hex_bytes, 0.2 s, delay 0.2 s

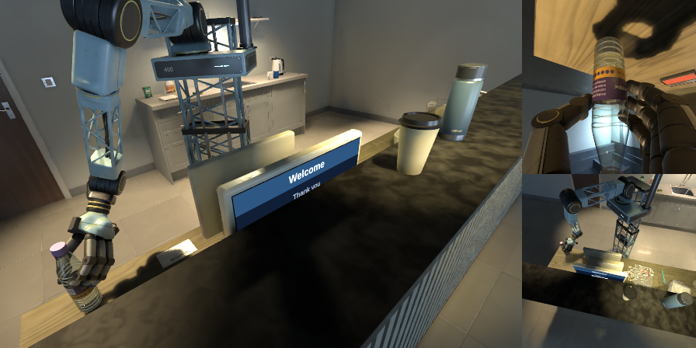R -541 539 469, -16 64 -75, 97 -3 -23, 48, tips 0 -35 176, 30 35 178, 0 36 178, -30 28 178. Camera 675, -3 48 88, 100 7 0

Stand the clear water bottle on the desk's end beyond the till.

84E7F083F7D880B830C7C800800800800800800800800800800800800
